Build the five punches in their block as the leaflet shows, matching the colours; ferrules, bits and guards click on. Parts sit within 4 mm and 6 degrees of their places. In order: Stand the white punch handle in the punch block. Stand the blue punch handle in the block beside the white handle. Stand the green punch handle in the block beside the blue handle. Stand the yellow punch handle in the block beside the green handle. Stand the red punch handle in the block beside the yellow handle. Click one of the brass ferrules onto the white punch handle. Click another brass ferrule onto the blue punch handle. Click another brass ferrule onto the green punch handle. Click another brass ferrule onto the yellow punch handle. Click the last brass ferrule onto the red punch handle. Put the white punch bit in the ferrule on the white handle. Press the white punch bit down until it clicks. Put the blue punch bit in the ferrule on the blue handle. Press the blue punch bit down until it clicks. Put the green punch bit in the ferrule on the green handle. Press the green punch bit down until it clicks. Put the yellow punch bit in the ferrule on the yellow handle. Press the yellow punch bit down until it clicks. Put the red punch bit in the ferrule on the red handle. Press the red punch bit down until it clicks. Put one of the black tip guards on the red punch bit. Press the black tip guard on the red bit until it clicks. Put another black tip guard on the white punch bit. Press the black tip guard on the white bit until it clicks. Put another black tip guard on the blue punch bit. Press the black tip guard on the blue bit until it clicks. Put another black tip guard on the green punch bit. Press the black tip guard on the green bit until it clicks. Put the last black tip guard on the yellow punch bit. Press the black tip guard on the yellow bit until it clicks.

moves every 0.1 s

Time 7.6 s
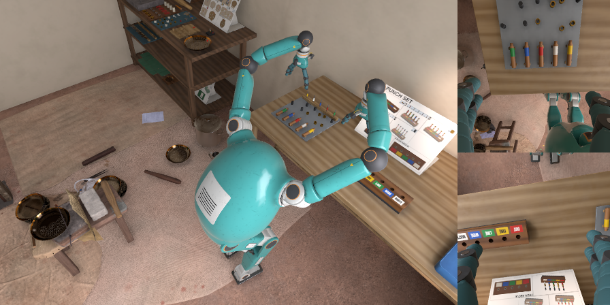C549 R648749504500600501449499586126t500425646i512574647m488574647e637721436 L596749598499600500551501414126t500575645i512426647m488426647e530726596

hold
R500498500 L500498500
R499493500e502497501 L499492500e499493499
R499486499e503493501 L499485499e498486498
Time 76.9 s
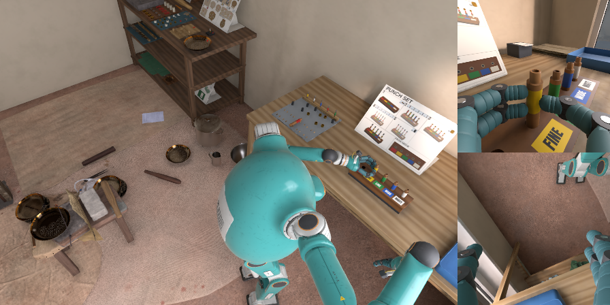C549 R637766340500600501482499598126t500425646i512574647m488574647e580714291 L685803488595513473473500404011t500515630i512486631m488486631e559808527

L500505500e499502497
L500506500e498502497
L500507500e498502496
L500505500e498502497
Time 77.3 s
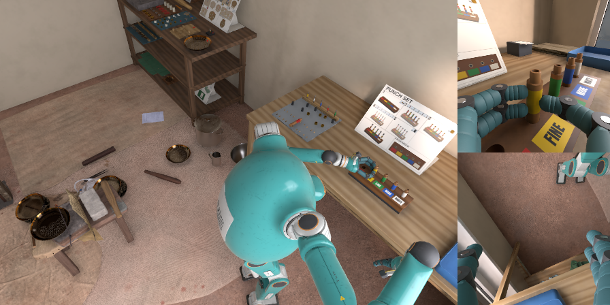C549 R637766340500600501482499598126t500425646i512574647m488574647e580714291 L685805488596513474473500404011t500515630i512486631m488486631e558809525

L500506500e499502497
L500506500e499502497
L500505500e499502497
L500505500e499502498
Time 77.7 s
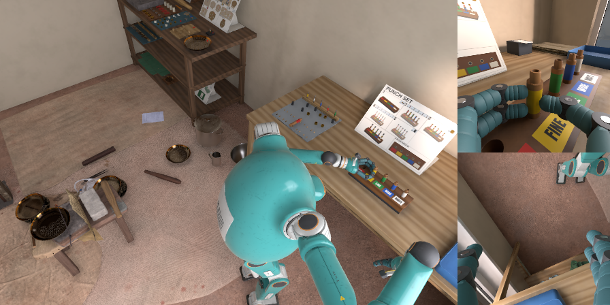C549 R637766340500600501482499598126t500425646i512574647m488574647e580714291 L685807488596513473473500404011t500515630i512486631m488486631e558810524

Le499501499
L500500500
hold
hold
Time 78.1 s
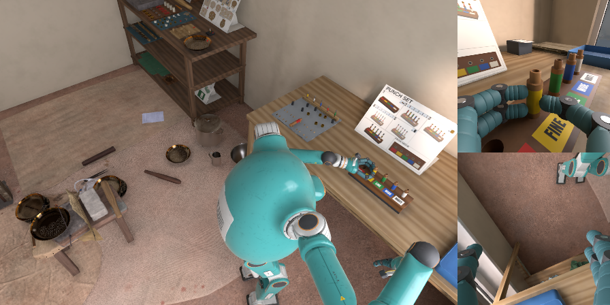C549 R637766340500600501482499598126t500425646i512574647m488574647e580714291 L685807488596513474473500404011t500515630i512486631m488486631e558810524

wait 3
Lt500492495i500503499m500510494
Lt500498499i500501500m500503499
Lt500501500i500499500m500499500
Lt500503500i500497500m500497500
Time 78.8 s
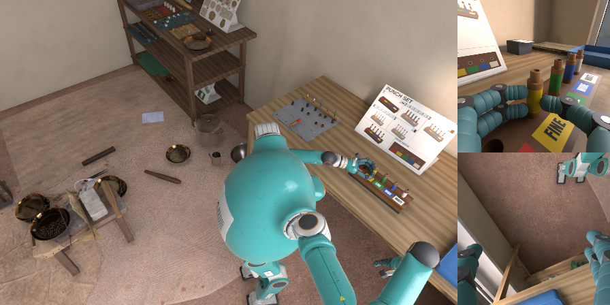C549 R637766340500600501482499598126t500425646i512574647m488574647e580714291 L685807488595513474473500404012t500515630i512485631m488486631e558810524

Lt500504500i500496500m500496500
Lt500505500i500495500m500495500
hold
hold
Li500499499
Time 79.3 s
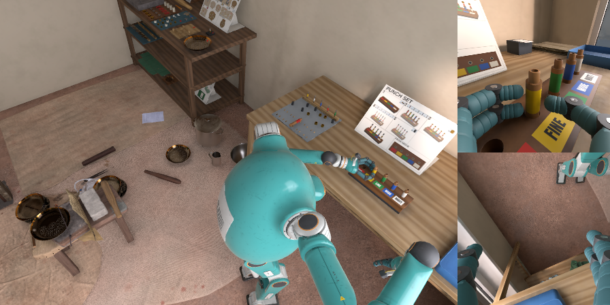C549 R637766340500600501482499598126t500425646i512574647m488574647e580714291 L685807488596513474473500404022t500520630i512481631m488481631e558810524

Li500500499
L497498501
L490494503e491501500
L482490507500500502500e483502499
L475489515501498507500e480502501
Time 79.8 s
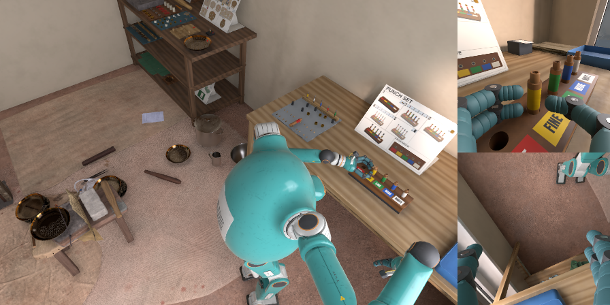C549 R638766340500600501482499598126t500425646i512574647m488574647e580714291 L681804489595515474473500404023t500521630i512481630m488481631e554810524

L472489523502497512500e481497508
L475493527502496515500e489491517
L479494529502496516500e496486523
L481497530502496518500
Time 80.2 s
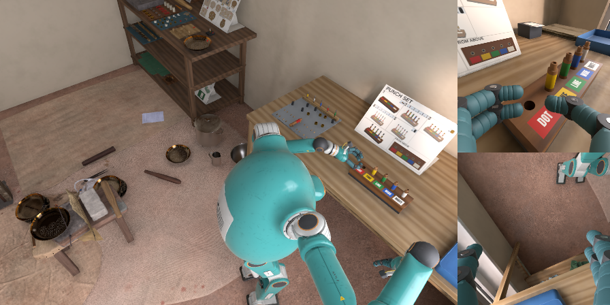C549 R637766340500600501482499598126t500425646i512574647m488574647e580714291 L669802501591535480479498402023t500521630i512481630m488481631e548807530

L481495530503496518500
L481496530503495517500e503474530
L481496529502495517500e504472530
L481496529502495518500
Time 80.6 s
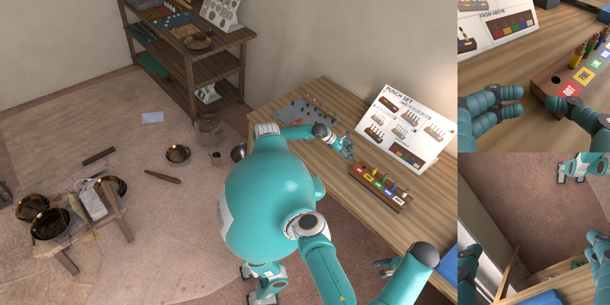C549 R637766340500600501482499598126t500425646i512574647m488574647e580714291 L661800514580559487486497401023t500521630i512481630m488481631e549796543

L482497529503496518500
L482496530503496518500
L481496530502495518500
L481496529502495517500
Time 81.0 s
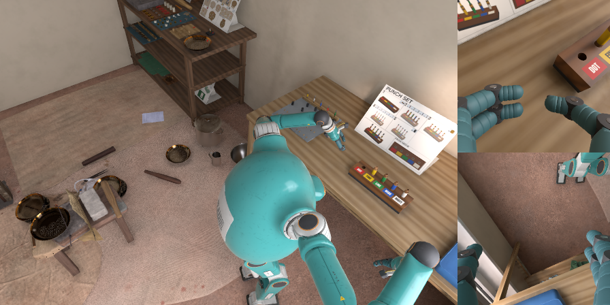C549 R637766340500600501482499598126t500425646i512574647m488574647e580714291 L652800528562578495494499400023t500521630i512481630m488481631e551785553

L481497529503496517500e507477513
L482498530503496518500e508478511
L481498531502494518500e506478511
L479500533499492516500e500482509
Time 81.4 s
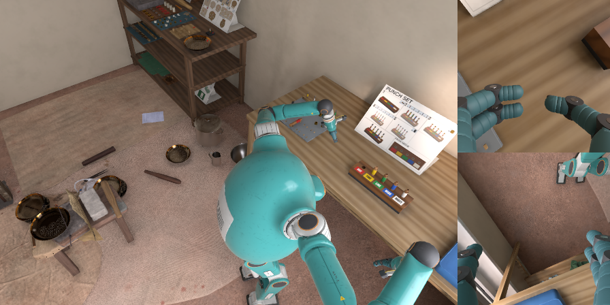C549 R637766340500600501482499598126t500425646i512574647m488574647e580714291 L643799541540592502501502400023t500521630i512481630m488481631e554774558

L477503535497489514500e493482509
L476503537497488512500e488474511
L475504538497487512500e487476510
L475504539497486512500e490478508
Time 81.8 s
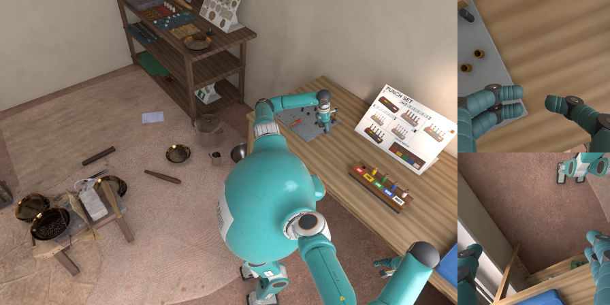C549 R637766340500600501482499598126t500425646i512574647m488574647e580714291 L634800556522597503516499401023t500521630i512481630m488481631e549765562

L475505538496487512500e491473508
L475503539497487511500e493473507
L475504538497487511500e497479505
L475506539496487512500e501479504
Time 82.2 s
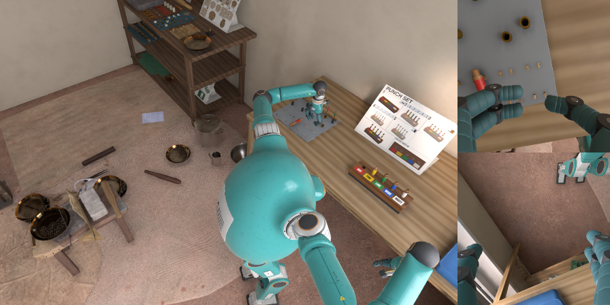C549 R637766340500600501482499598126t500425646i512574647m488574647e580714291 L621803575502600499538499408023t500521630i512481630m488481631e546755565

L476505539497487512500
L475504539497486512500
L477509535497488511500e510491500
L483515525498491508500
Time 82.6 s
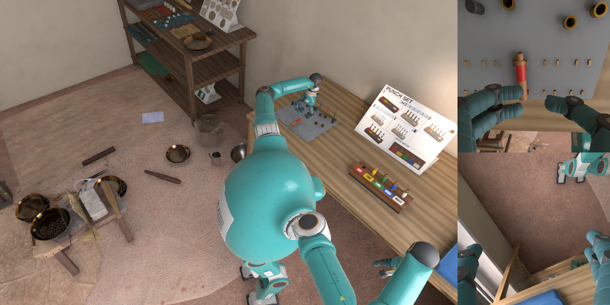C549 R637766340500600501482499598126t500425646i512574647m488574647e580714291 L610806591485599492556502417023t500521630i512481630m488481631e550749566

L490519515499495504500
L496518506500498502500
L500511502
hold
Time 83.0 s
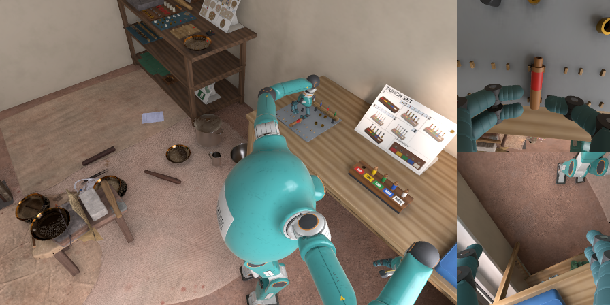C549 R637766340500600501482499598126t500425646i512574647m488574647e580714291 L607812595481598490559503420023t500521630i512481630m488481631e553752565

L500501500
hold
hold
L500504500
L500509499
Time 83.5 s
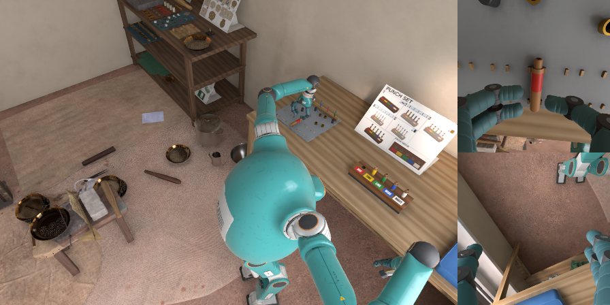C549 R637766340500600501482499598126t500425646i512574647m488574647e580714291 L607813596481598491559504420023t500521630i512481630m488481631e553752565

L500514499
L500517499
L500517499
L500515500
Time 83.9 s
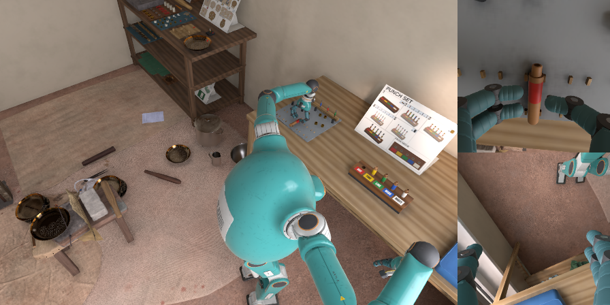C549 R637766340500600501482499598126t500425646i512574647m488574647e580714291 L607820595481598491559504420023t500521630i512481630m488481631e553755565

L500510500
L500506500
L500503500
hold
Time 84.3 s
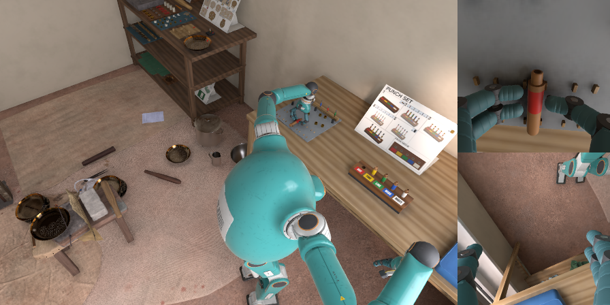C549 R637766340500600501482499598126t500425646i512574647m488574647e580714291 L607823595481598491559504420023t500521630i512481630m488481631e553757564

Lt500495500i500504500m500504500
Li500505500m500505500
Lt500495500i500505500m500505500
Lt500497500i500499500m500505500
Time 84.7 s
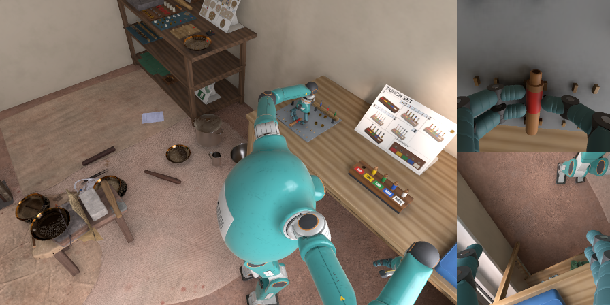C549 R637766340500600501482499598126t500425646i512574647m488574647e580714291 L607823595481598491559504420016t500517630i512482631m488484631e553757564

Lt500497500m500505500
Lt500500499i500503499m500502499
Lt500495496i500508497m500505497
Lt500491493i500511495m500509494
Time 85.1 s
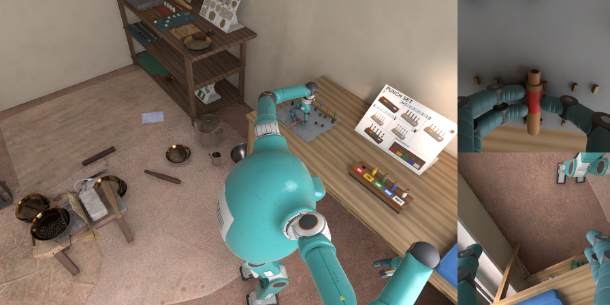C549 R637766340500600501482499598126t500425646i512574647m488574647e580714291 L607823595481598491559504420014t500515629i512483631m488486631e553757564

L501500499t500489493i500511494m500510494
L501496499i500512495m500511494
L501492499
L501486500t500488493
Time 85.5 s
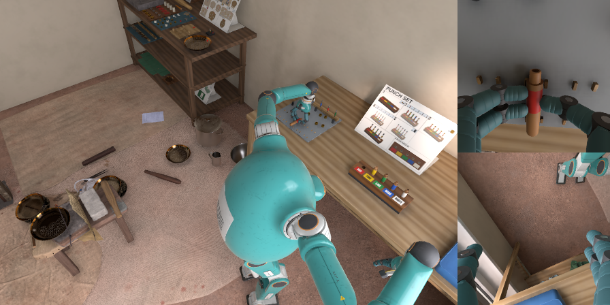C549 R638766340500600501482499598126t500425646i512574647m488574647e580714291 L608822595481598491559504420012t500515630i512486630m488487631e553756565

L500485500m500512493
L499489501
hold
hold
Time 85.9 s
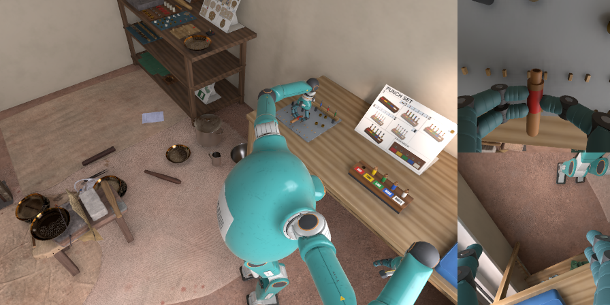C549 R637766340500600501482499598126t500425646i512574647m488574647e580714291 L607817595481598491559504420011t500515630i512487630m488487631e553753565

hold
L506495492t500487491i500508497m500512494
L512489483500501500500
L518484475501504497500
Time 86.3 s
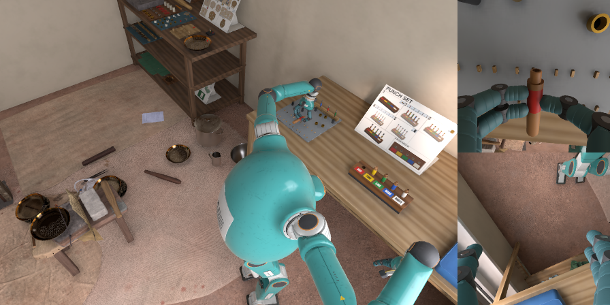C549 R637766340500600501482499598126t500425646i512574647m488574647e580714291 L611814590482598491558504419011t500515630i512487630m488487631e553753565

L523481468502508493500
L525478465503511490500e492495501
L525478464504513488500e492497501
L525479464504514487500
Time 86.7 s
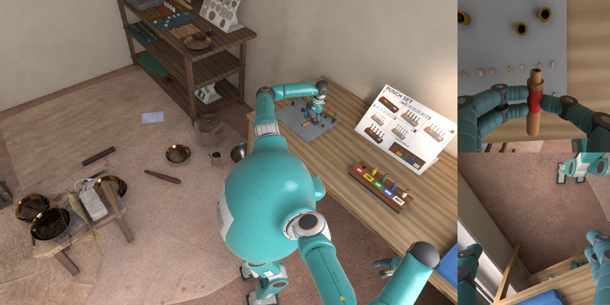C549 R637766340500600501482499598126t500425646i512574647m488574647e580714291 L622805575497600499543501410011t500515630i512487630m488487631e550751566

L525480464504514488500
L526479465504514488500
L526480465503513487500
L525480464503513487500
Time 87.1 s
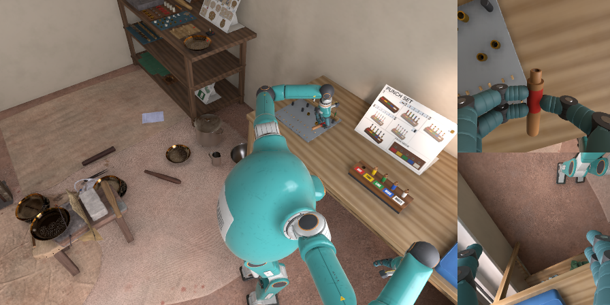C549 R638766340500600501482499598126t500425646i512574647m488574647e580714291 L634796559516599504524500403011t500515630i512487630m488487631e550749566

L525480465504514487500
L524482466504514487500
L523485467503513487500e509509498
L522490469501510485500e505515497
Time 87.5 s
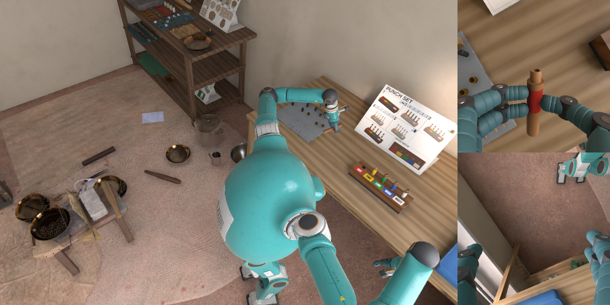C549 R637766340500600501482499598126t500425646i512574647m488574647e580714291 L645788543537593504504503400011t500515630i512487630m488487631e554751565

L520495471499506483500
L519499473498504482500
L519501474498504481500
L518502474498505481500
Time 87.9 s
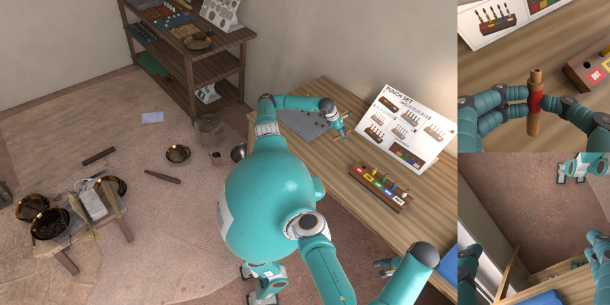C549 R637766340500600501482499598126t500425646i512574647m488574647e580714291 L653787531561579498497500400011t500515630i512487630m488487631e553760564

L518502473498505482500
L519502473498505482500
L519502474498505481500
L518502474498505481500
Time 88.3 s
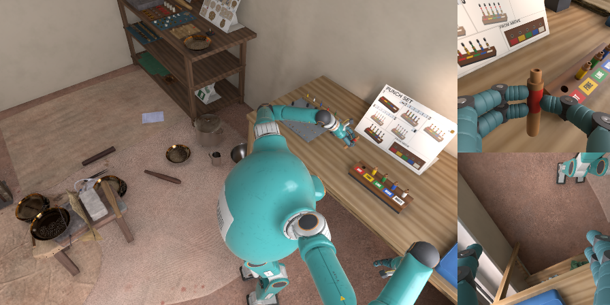C549 R638766340500600501482499598126t500425646i512574647m488574647e580714291 L661787521578562491490498400011t500515630i512487630m488487631e552772559

L518502474498504481500i500507497m500512493
L519502473498504481500
L519502473498505482500
L519503474498505482500
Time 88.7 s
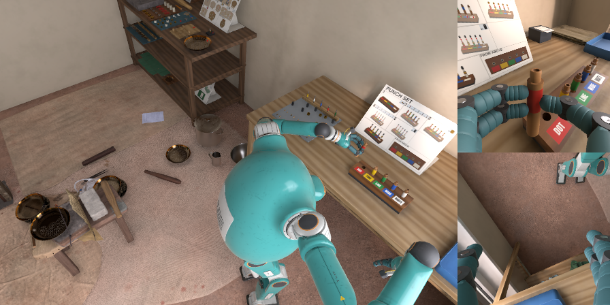C549 R637766340500600501482499598126t500425646i512574647m488574647e580714291 L670787509591538484483498401011t500515630i512487631m488487631e553788550

L519505475498504482500e501540464
L514511480499503486500e498538463
L509518486499502490500e495529469
L505518493e494518479
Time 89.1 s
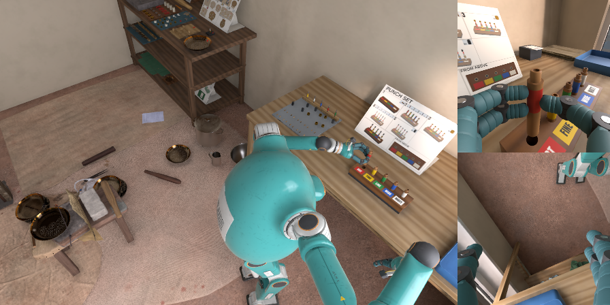C549 R638766340500600501482499598126t500425646i512574647m488574647e580714291 L676791499596517479478500402011t500515630i512487631m488487631e552803536

L501511498500501498500e496509488
L500505500
L500503501
L500500500
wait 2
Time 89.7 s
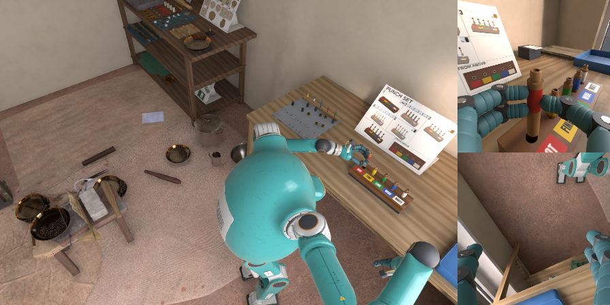C549 R637766340500600501482499598126t500425646i512574647m488574647e580714291 L677794499596515478478501403011t500515630i512487631m488487631e551805533

L500502500
L500505501500500499500
L500506501e496505492
L500506500500500499500e497506491
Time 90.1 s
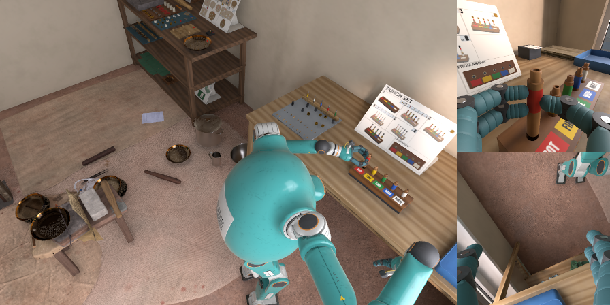C549 R637766340500600501482499598126t500425646i512574647m488574647e580714291 L677796499596514478478501403011t500515630i512487631m488487631e550806531

L500506500
L500507500
L500505500
L500506500
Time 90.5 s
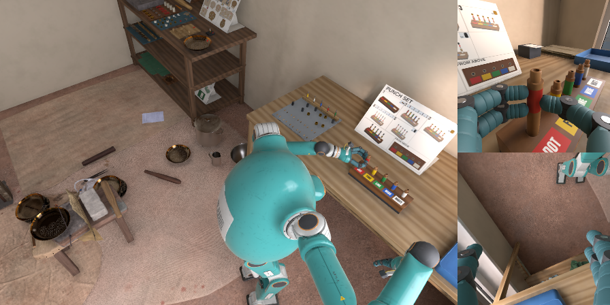C549 R637766340500600501482499598126t500425646i512574647m488574647e580714291 L677799499597514478478501403011t500515630i512487631m488487631e549807530

L500506500e498504494
L500505500
L500505500
L500506500
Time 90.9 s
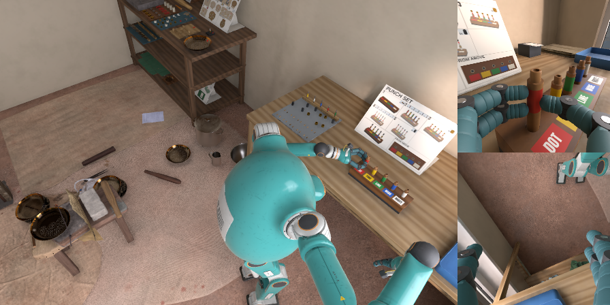C549 R637766340500600501482499598126t500425646i512574647m488574647e580714291 L677801499597514478478501403011t500515630i512487631m488487631e549808528

L500506500
L500506500i500506498m500513492e498504494
L500506500
L500506500
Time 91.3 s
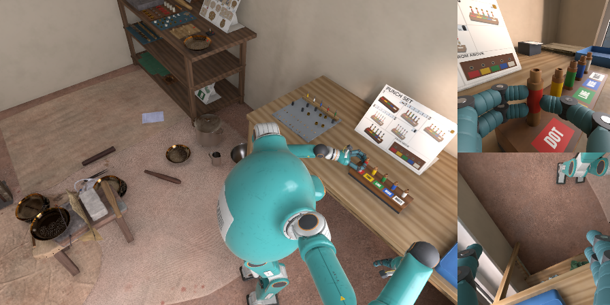C549 R637766340500600501482499598126t500425646i512574647m488574647e580714291 L677804499597513478478501403011t500515630i512487631m488487631e548809527

L500505500
L499506500
L500506500
L500505500e499503494
